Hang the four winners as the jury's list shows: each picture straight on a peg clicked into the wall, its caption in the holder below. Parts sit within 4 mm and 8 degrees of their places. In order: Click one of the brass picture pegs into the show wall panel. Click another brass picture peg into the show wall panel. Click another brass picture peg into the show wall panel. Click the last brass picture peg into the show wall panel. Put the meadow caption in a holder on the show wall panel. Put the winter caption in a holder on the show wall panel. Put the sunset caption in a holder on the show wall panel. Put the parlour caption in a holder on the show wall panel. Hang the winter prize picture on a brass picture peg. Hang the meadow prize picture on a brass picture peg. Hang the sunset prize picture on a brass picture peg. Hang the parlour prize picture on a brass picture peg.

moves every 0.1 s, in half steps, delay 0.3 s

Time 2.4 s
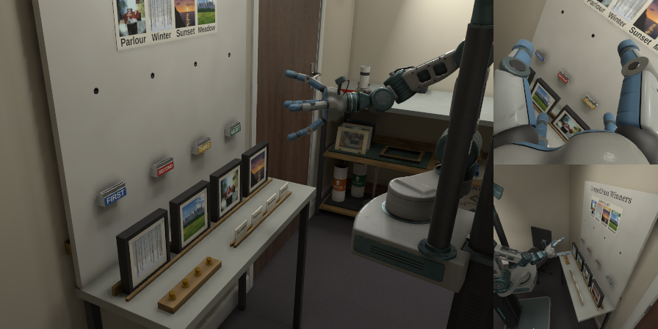C523 R534590575400507498499521598160t500407658i593500658m500593658r407500658e654547558

B497500576
B498500574
B498500570
B498500564
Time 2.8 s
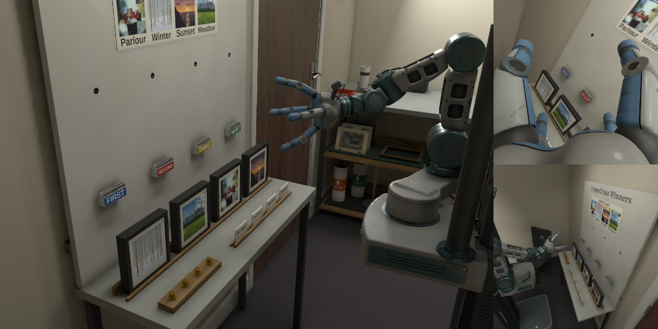C523 R526590548404507473474521594160t500407658i593500658m500593658r407500658e646547562

B498500556
B499500547
B499500536
B499500525
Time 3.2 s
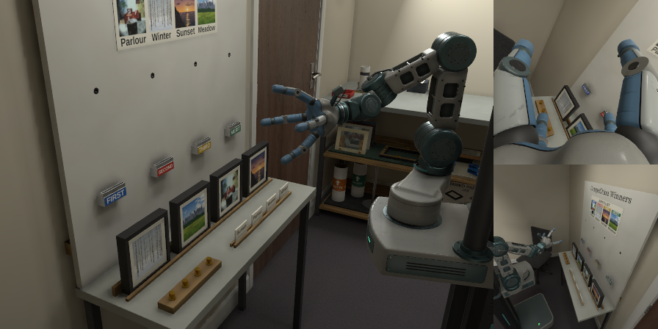C523 R525590527411507454456521588160t500407658i593500658m500593658r407500658e640547564

B499500513
R501500502
hold
hold
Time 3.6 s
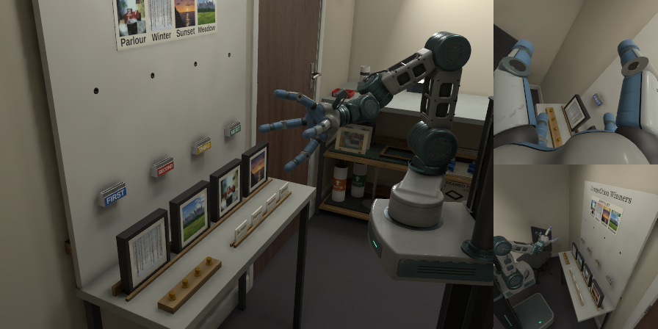C523 R525590518415507447449521584160t500407658i593500658m500593658r407500658e637547565

hold
R467506494504496498500t500506500i494500500m500494500r506500500
R432512488508492499500t500512500i488500500m500488500r512500500
R403522483512490497500t500511500i489500500m500489500r511500500
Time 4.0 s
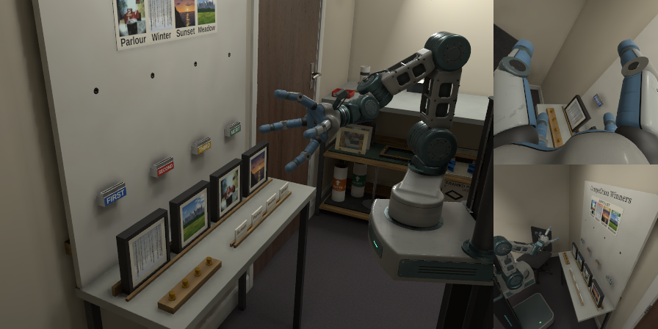C523 R525590518415507447449521584160t500407658i593500658m500593658r407500658e637547565

R397530479514490496500t500511499i489500499m500489499r511500499
R400538475518492497500t500511500i489500500m500489500r511500500
R401546473524492494500t500511500i489500500m500489500r511500500
R407550470525492493500t500512500i488500500m500489500r511500500
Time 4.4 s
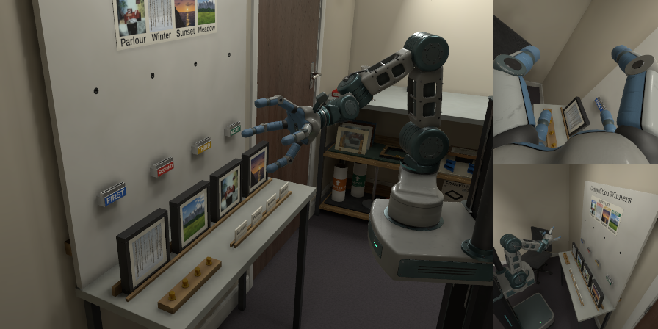C523 R511593515419512443445516582144t500419658i582500658m500582658r418500658e624547566

R409556469527492493500t500511500i489500500m500489500r511500500
R412562468529494492500t500512500i489500500m500489500r511500500
R415566469534494492500t500512500i489500500m500489500r511500500
R419568469535494491500t500512500i489500500m500489500r511500500e416532471
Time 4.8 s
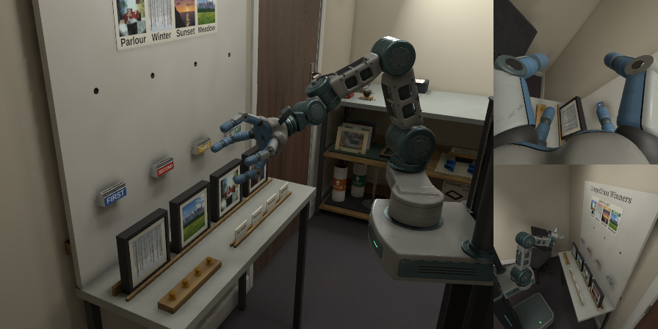C523 R489605508424527440439504579113t500435658i567500658m500567658r433500658e596552565

R424570469535496490500t500512500i488500500m500488500r512500500
R432572468537496489500t500512500i488500500m500488500r512500500
R437572470537496489500t500512500i488500500m500488500r512500500
R443572474537496489500t500513500i487500500m500487500r513500500
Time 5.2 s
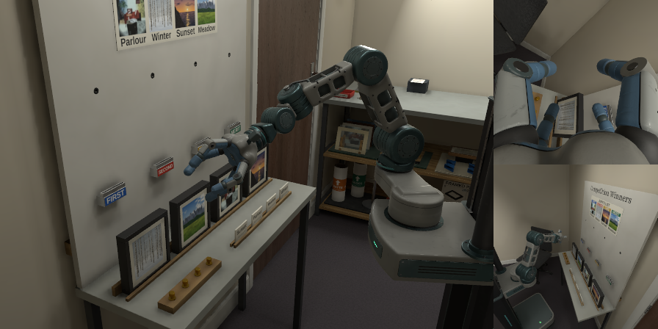C523 R473618502429543444435491576088t500448658i556500658m500556658r444500658e582556562

R451568477536496487500t500508500i487500500m500487500r513500500
R461566480538498486500t500506500i488500500m500488500r512500500
R468564481537498484500i494500500m500494500r506500500
R475560482537498484500t500504499i496500499m500496499r504500499
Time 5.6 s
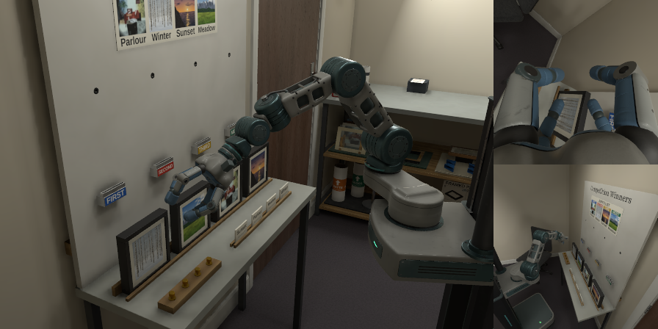C523 R460635496436564457430476568055t500465658i539500658m500539658r461500658e561564551

R481556486534500483500t500501500
R490552487534500483500i499500500
R497550488533500481500m500499500r501500500
R505546487533500480500
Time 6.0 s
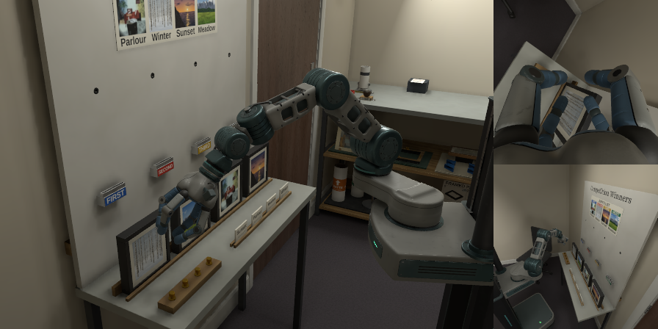C523 R454648493446580475426468559044t500469657i532500657m500532657r468500657e550570539

R511542489533500480500e464534437
R518538490532502478500e468532435
R523540492528502475500
R514548496520502470500
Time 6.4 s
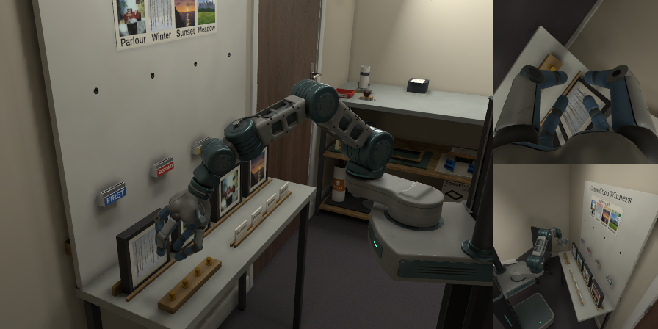C523 R455659491458591495421466551044t500468658i532500658m500531657r469500657e542575527

R499558503509502466500
R481564512498500464500
R472566516489500468500
R471556519486500473500
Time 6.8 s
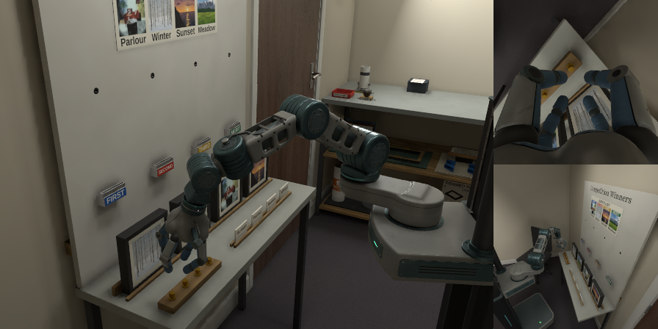C523 R459669491478597509415477548044t500468658i532500658m500531657r469500657e532583516

R478540516488500481500
R488520507492500491500
R497506503497500497500
hold
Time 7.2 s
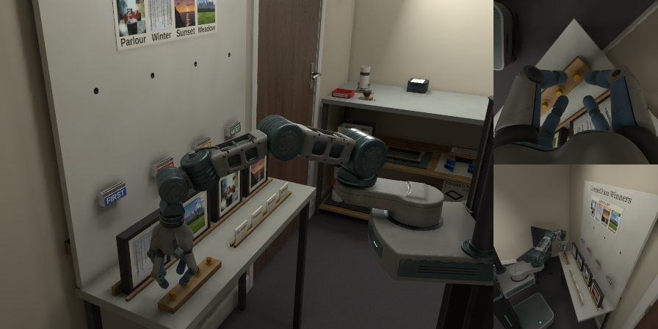C523 R454680493497600503413496548044t500468658i532500658m500531657r469500657e522593517

R500500500
hold
R500510500t500506500i494500500m500495500r505500500
R500530500
R499542498t500506500i494500500
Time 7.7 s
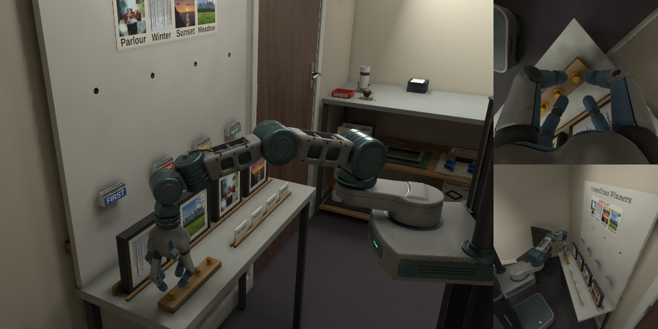C523 R453681494500600500412500548044t500468658i532500658m500531657r469500657e519597518

R499544498t500506500i494500500m500495500r505500500
R500534500t500506500i494500500m500495500r505500500
R500524500t500506500i494500500m500495500r505500500
R500512500t500506500i494500500m500495500r505500500
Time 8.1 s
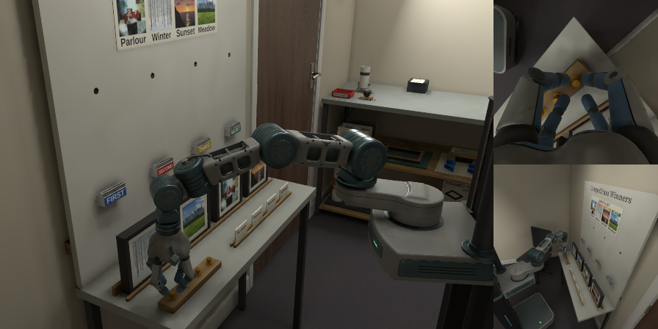C523 R453687494500600500412500548034t500474658i526500658m500527657r473500657e518600518

R500504500t500506500i494500500m500495500r505500500
Rt500506500i494500500m500495500r505500500
Rt500506499i494500499m500495500r505500500
Rt500501499i494500499m500495500r505500500
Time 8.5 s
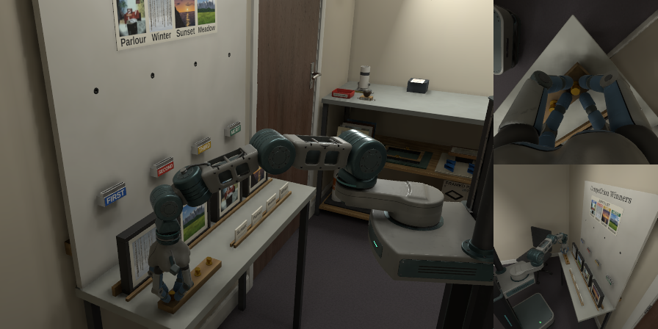C523 R453692494500600500412500548021t500482658i520500658m500522657r478500657e517603517

Rt500503499i497500499m500498499r502500499
Rt500506497i493500496m500493496r506500496
Rt500509496i489500494m500489494r510500494
Rt500509495i487500493m500487493r512500494
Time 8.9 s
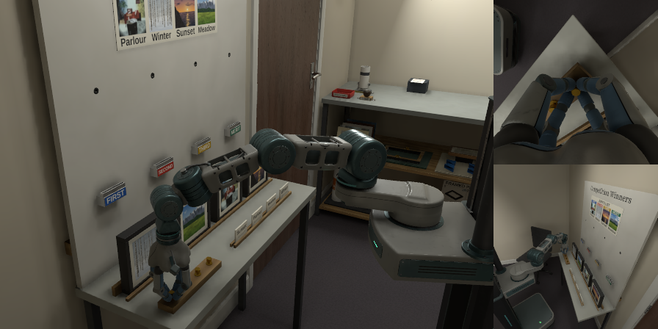C523 R453692494500600500412500548013t500486658i514500658m500518658r483500658e517602517

Ri488500494
hold
R500496500
R500480500
R500462500e507486506
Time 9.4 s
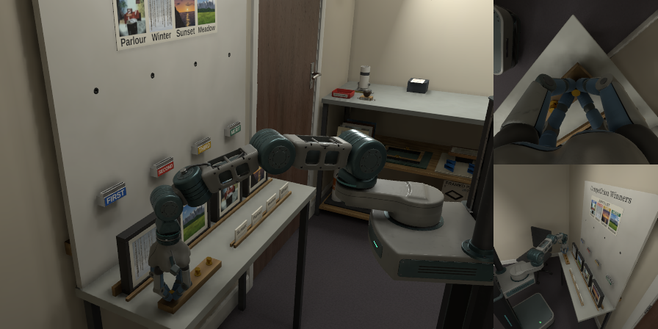C523 R453692494500600500412500548011t500487657i513500657m500517657r484500657e517602517

R500442500502500504500
R500426500506500508500
R502410504509500516500
R499402507514500522500
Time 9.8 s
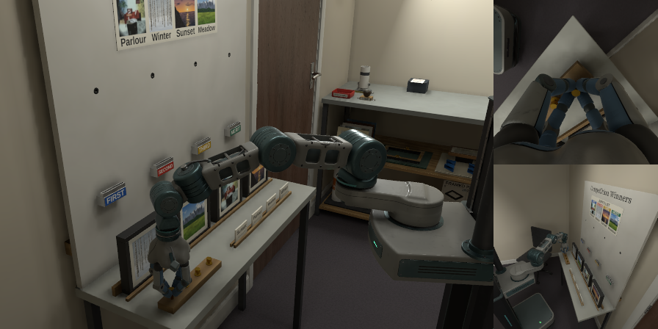C523 R453688494500600500412500548010t500487657i513500657m500517657r484500657e518601518

R497402514516500528500
R496410515518500532500
R494414518520500533500
R495414519520500533500
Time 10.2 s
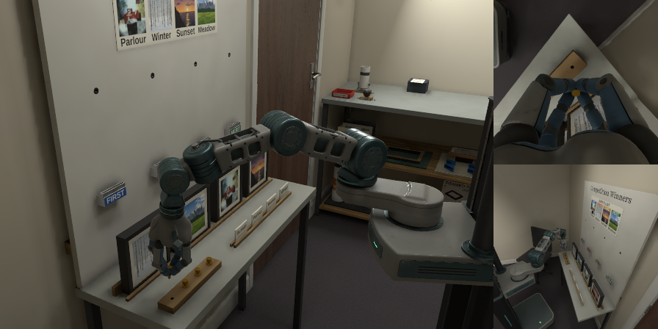C523 R453668495486599507414484548010t500487657i513500657m500517657r484500657e527585517

R493414518520500533500
R492414521520502533500
R490414522520502533500e532478489
R487414521520500533500
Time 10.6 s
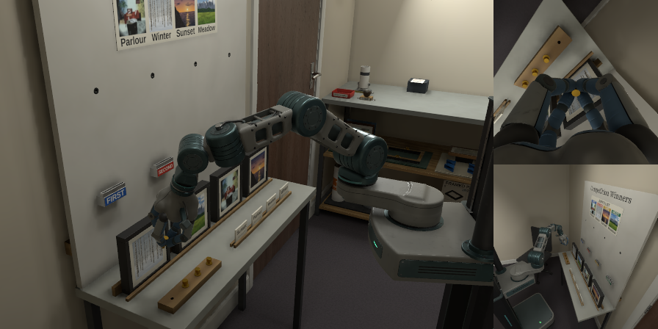C523 R451652499466593518419462545010t500487657i513500657m500517657r484500657e535576516

R482412525519500533500
R481414526519500533500
R478414525520500533500
R475414528521502534500
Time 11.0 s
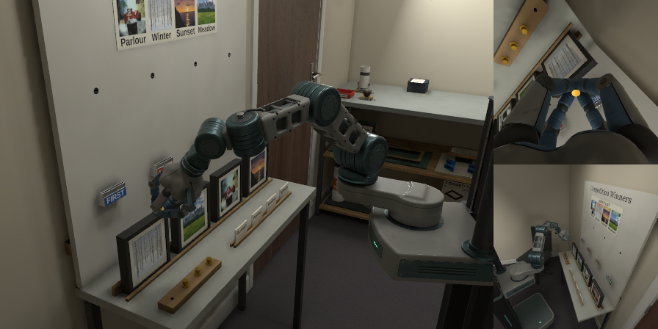C523 R448633504446579529431439538010t500487657i513500657m500517657r484500657e542570515

R473414529519502533500
R470414532519500533500
R469414535519500533500
R467414534519500533500
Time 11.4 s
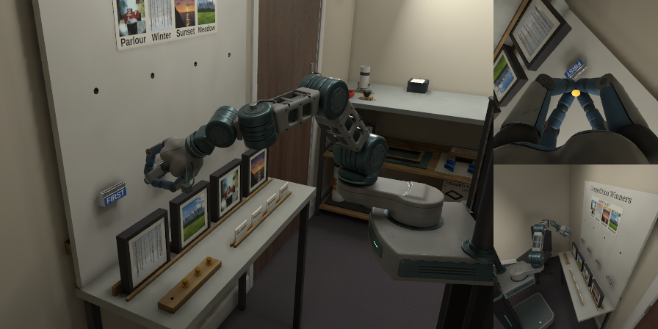C523 R443614509429559539448420529010t500487657i513500657m500517657r484500657e546566514

R465414535519500535500
R465414535519500535500
R466414536519500533500
R461418536518500532500
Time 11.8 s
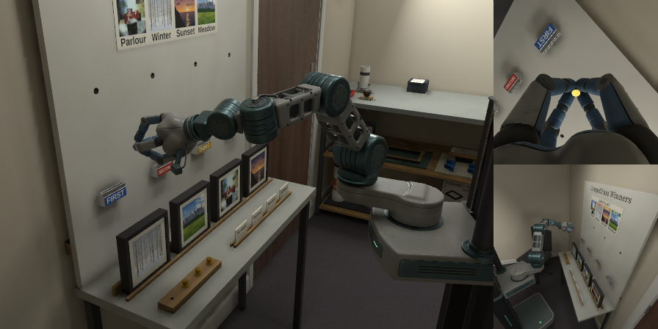C523 R436596516418536545469407517010t500487657i513500657m500517657r484500657e546565515

R447434540514500527500e470520511
R434454543510500519500e460530513
R433476542507500510500
R446492532
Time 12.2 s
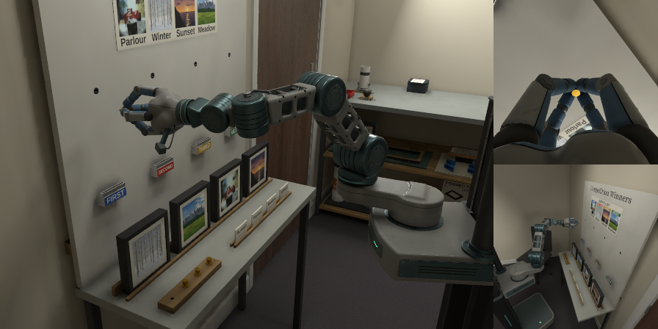C523 R429577524413510548492400504010t500487657i513500657m500517657r484500657e544566517

R470500515
R489502505t500507497m499487493r512500494
hold
hold
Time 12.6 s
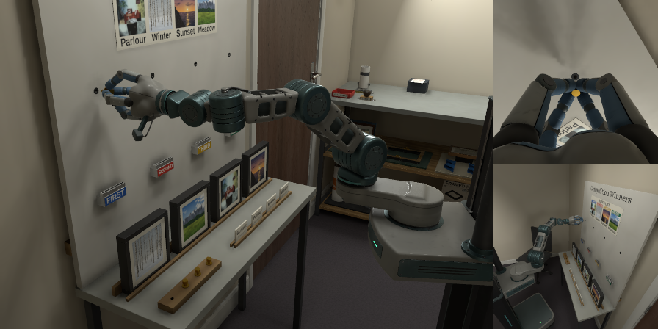C523 R416570532413499549500400499010t500487657i513500657m500517657r484500657e535571518

Rm499488493
Rm499488494
Rm499488494
R496504502501498502500m499487494
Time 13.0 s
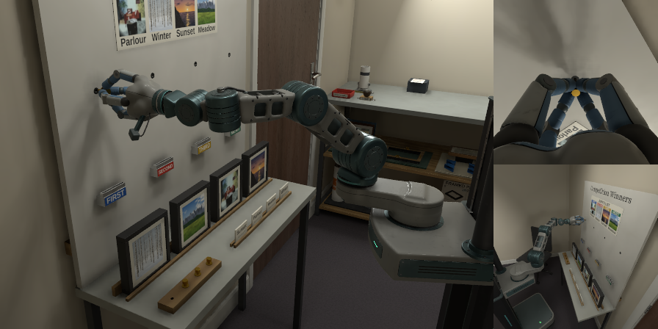C523 R415570533413499549500400500011t500487658i513500657m500517657r484500657e535572518

R492506501m499487494
R491504504501500502500m499487494
R490500502m499487493
R491498504m499487493
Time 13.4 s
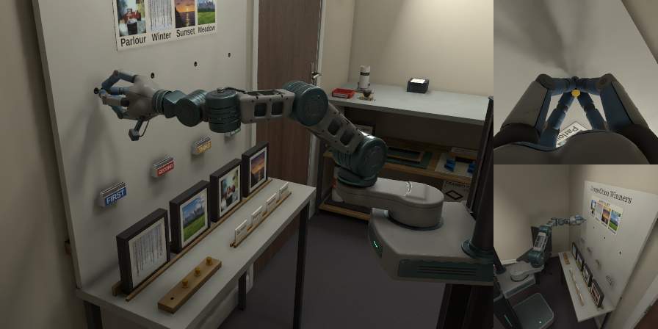C523 R414570533412499548501400499011t500487658i513500657m500517657r484500657e535572519

R491498508m499487493
R490500507m499488494
R490500507i489500494m498488494
Rm498488494
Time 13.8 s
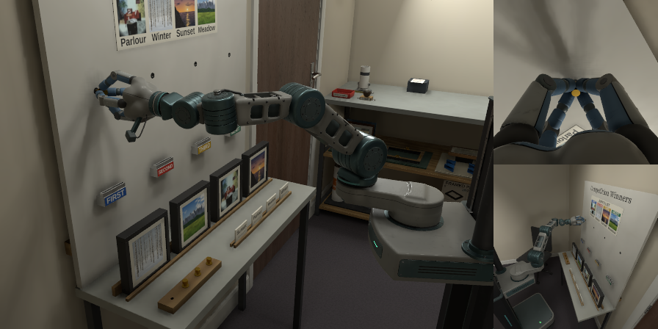C523 R412571534412498548502400499011t500487658i513500657m500517657r484500657e533573519

R498502501m498488494
R500502500m498488494
Rm498488494
Rm498488494
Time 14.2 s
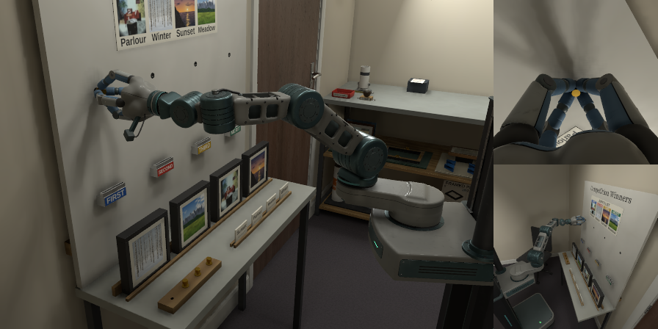C523 R411571534412498548502400499011t500487658i513500657m500517657r484500657e532574519

Rm498488494
Rm498488494
Rm498488494
R494500507t500516491i477500485m498476485r523500486
R485500515t500525483i464500472m499463472r536500473
R480502524t500528480i460500466m499459466r541500467
R478504531m499459466
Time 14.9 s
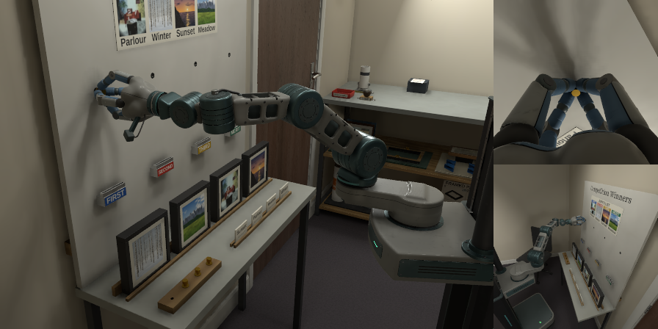C523 R411571534412498548502400499011t500487658i513500657m500517657r484500657e532573519

R479506537m499459466
R480506539t500528480i461500467m500459468
R482506540
R482506540
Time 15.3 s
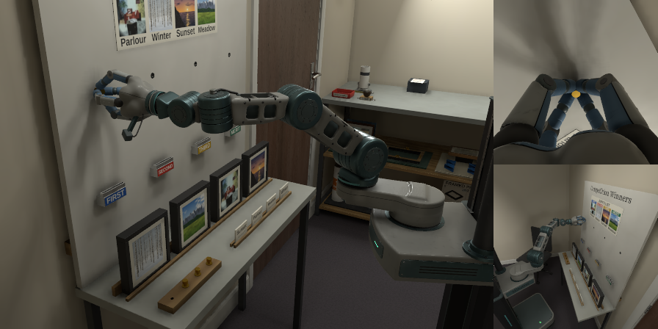C523 R410571535412498547502400499008t500489656i512500656m500516656r484500656e531574519

R486504532
R493502518
R499500507
R503498501
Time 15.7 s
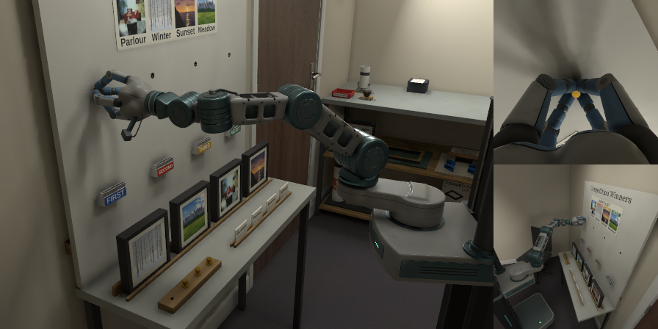C523 R409571536411497546502400499008t500489656i512500656m500516656r485500656e531574520

R504498498
R504498498
R504498498
R503498497
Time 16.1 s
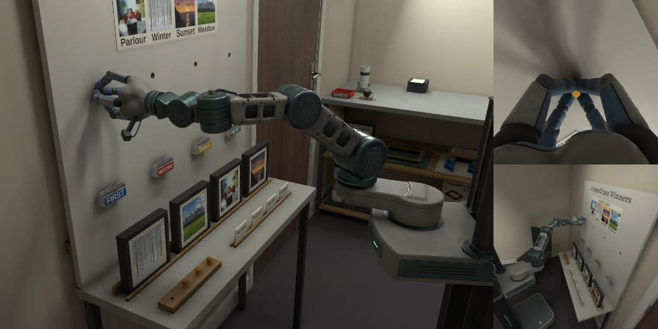C523 R409571536412498548502400499008t500489656i512500656m500516656r485500656e531574519

hold
hold
R503498497t500520487i470500479m500469479r530500479
R502498499t500506497i491500495m500490495r510500495
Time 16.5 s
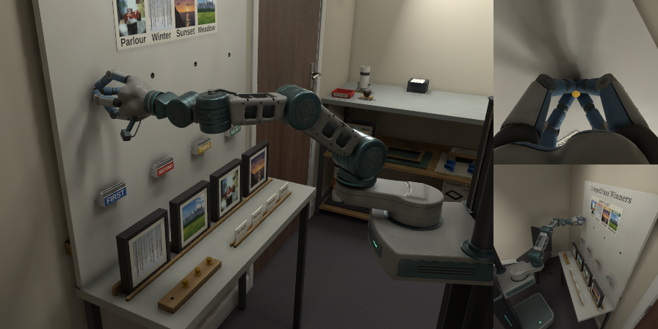C523 R409571536412498548502400499008t500489656i512500656m500516657r484500656e531574518

Rt500499500i501500500m500501500r499500500
Rt500497500i503500500m500503500r497500500
R508500494t500494500i506500500m500505500r495500500
R518500490t500481500i518500500m500517500r483500500
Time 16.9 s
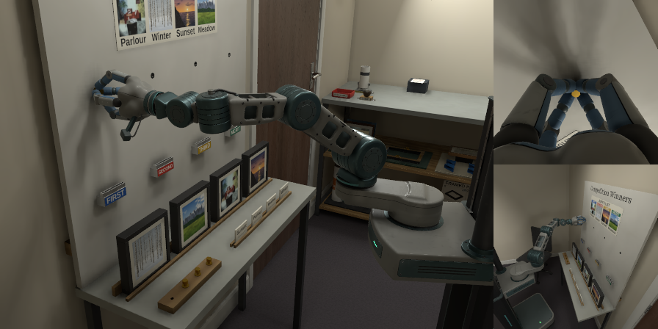C523 R409571535412498548502400499009t500488657i512500656m500517657r484500656e531574518

R540500483t500483500m500515500r482500499
R560506472498500496500t500489500i511500500m500508500r490500500
R569528464493500488500r499500500
R568556465486502478500r503500501
